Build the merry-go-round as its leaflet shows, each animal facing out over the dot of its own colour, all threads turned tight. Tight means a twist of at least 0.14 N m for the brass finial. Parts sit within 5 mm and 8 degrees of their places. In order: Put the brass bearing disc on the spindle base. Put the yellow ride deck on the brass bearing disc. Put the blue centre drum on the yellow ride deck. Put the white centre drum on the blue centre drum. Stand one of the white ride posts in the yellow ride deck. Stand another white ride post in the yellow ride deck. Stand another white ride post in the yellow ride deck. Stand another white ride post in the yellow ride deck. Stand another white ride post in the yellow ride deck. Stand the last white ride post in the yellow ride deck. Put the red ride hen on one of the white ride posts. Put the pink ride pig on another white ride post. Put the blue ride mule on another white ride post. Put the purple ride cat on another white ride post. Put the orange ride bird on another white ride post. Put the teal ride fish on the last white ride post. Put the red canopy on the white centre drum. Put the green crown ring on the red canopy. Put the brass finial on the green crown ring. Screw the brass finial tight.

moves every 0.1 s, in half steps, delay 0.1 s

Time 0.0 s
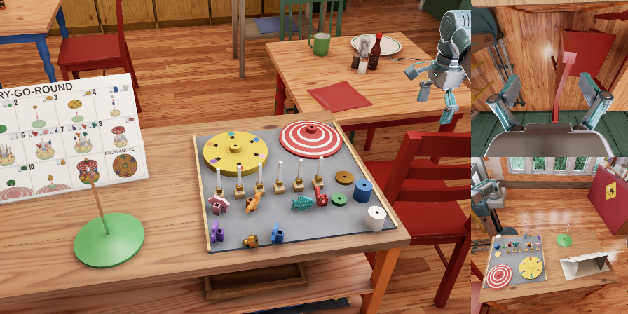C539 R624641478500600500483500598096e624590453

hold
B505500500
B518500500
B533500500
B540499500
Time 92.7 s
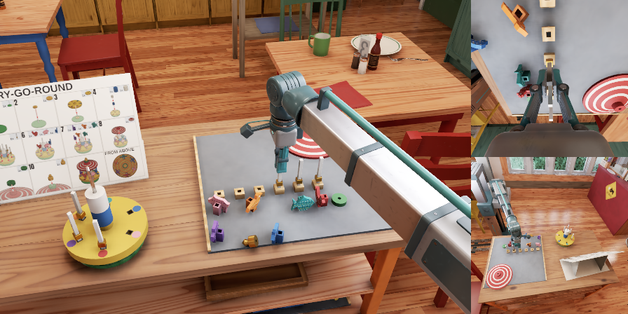C539 R526669459500600500484500599008e537614437

hold
hold
R500482500
R500458500
R492426497
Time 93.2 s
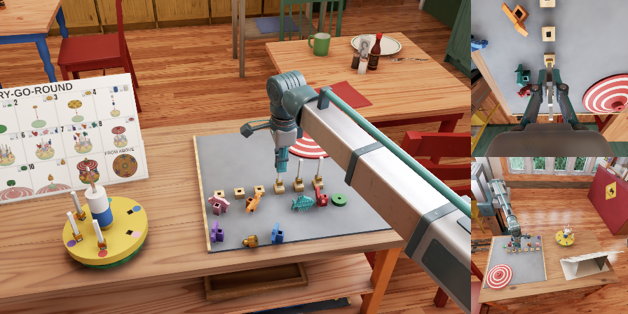C539 R525668459500600500484500599008e537613437

R478408494
R445412486
R411430480
R382460473
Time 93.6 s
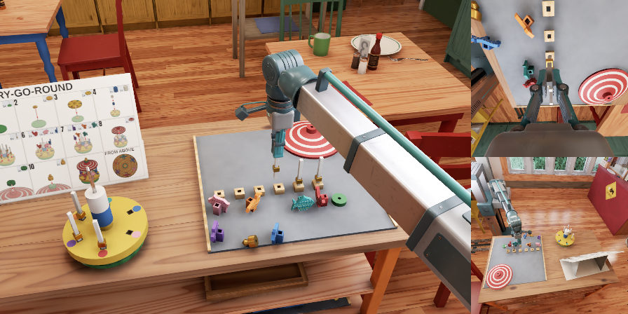C539 R521654457500600500484500599008e534602436

R368480470
R364496470
R362500470
R362502470
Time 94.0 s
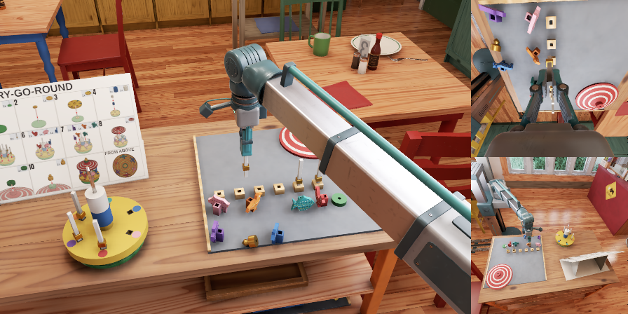C539 R500651453501600500484500599008e516598433

R362500470
R362500468500498502500
R364500468
R364500468
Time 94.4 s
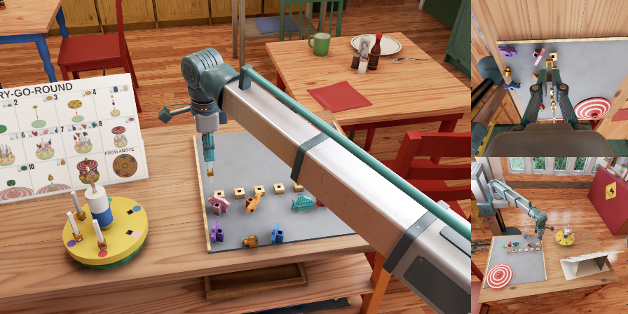C539 R477651448501600500484500599008e495597430

R364500470
R362500470
R362500470
R362500468
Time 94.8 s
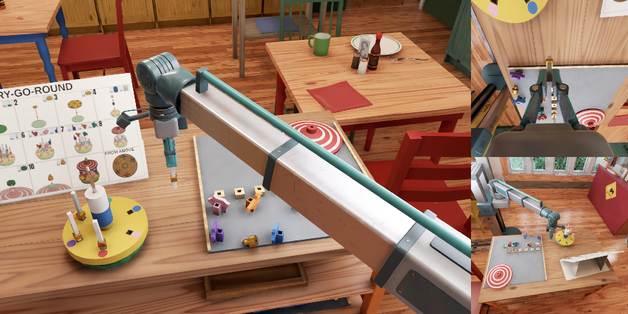C539 R455651443500600500483500599008e475597427

R362500468
R364500468
R368500470
R382502473
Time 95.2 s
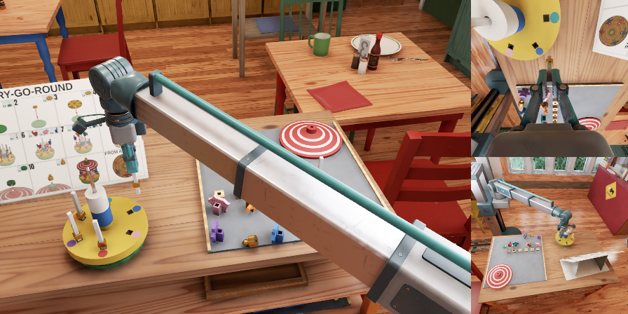C539 R432651438500600500483500599008e454597423

R401504477500498500500
R433512485
R461520491
R482520497
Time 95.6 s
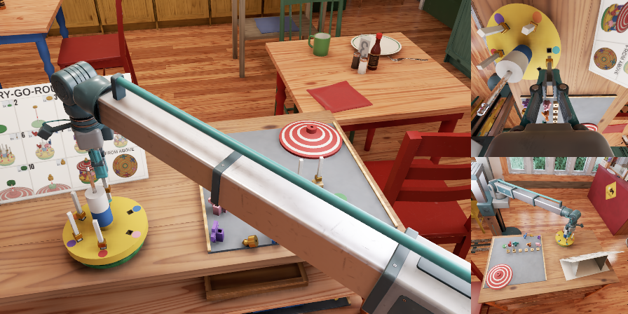C539 R417652435501600500483500598008e437597421

hold
hold
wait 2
R500504500
R500508500500502500500
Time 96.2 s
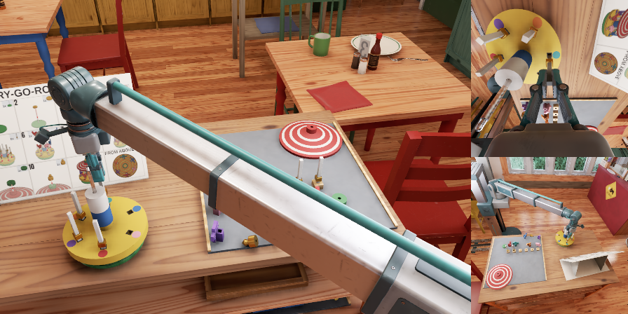C539 R415654435500600500483500598008e435600420

R498512500
R498514500
R498516500
R500516500
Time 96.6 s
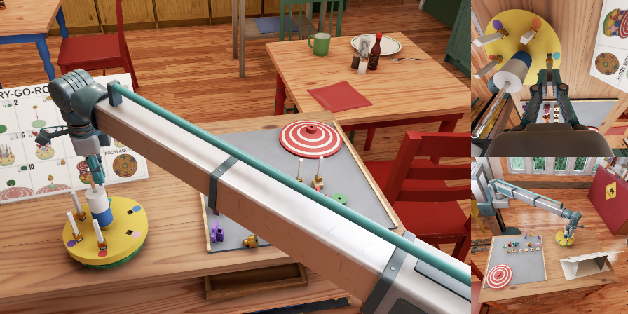C539 R415656435500600500483500599008e435601420

R500516500
R500516500
R500516500
R500516500
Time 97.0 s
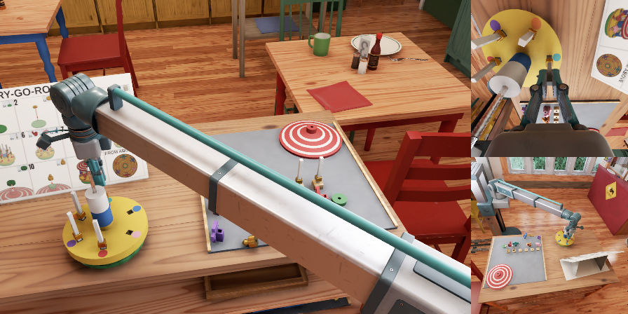C539 R415658435500600500483500599008e435603420

R500516500
R500514500
R500512500
R500508500
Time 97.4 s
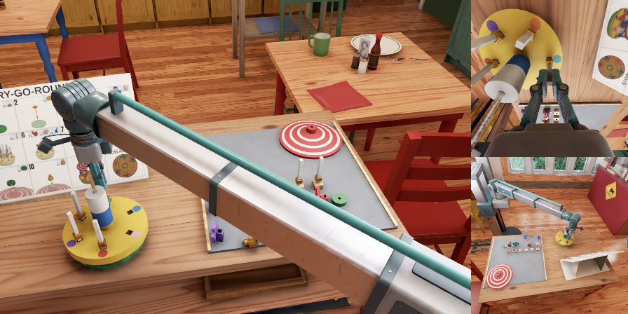C539 R415661435500600500483500599008e435606420

hold
hold
R500500500500500500513
hold
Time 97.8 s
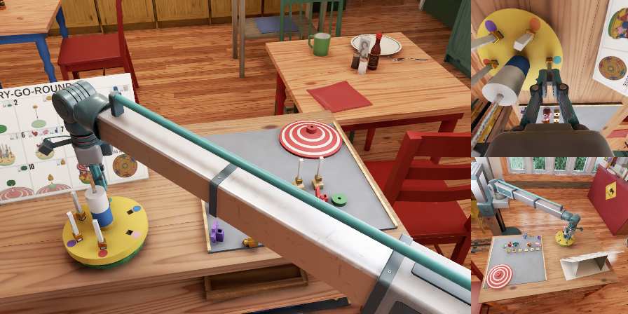C539 R415662435500600500483500599008e435607420

hold
hold
hold
R500484500
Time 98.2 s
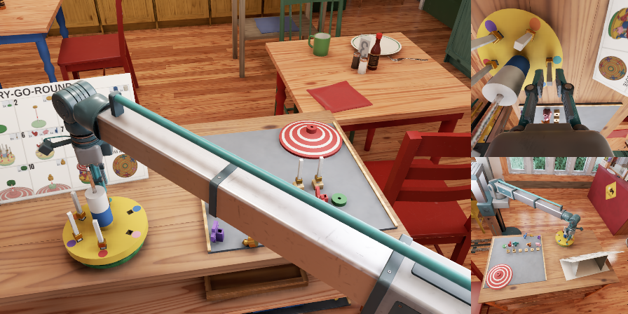C539 R415662435500600500483500599021e435607420

R502464500
R508432501
R520408503
R551412512
